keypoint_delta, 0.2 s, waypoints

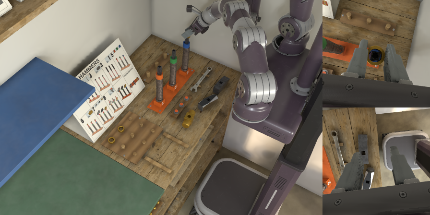R 400 1196 1292, 8 99 14, 89 -1 -46, 46. L 132 1169 1377, -53 81 27, 45 0 89, 29. Base. Camera 1452, 1 79 62, 100 -1 0

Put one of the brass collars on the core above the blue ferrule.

R500500500 L500503500487500475513500527 B500500500
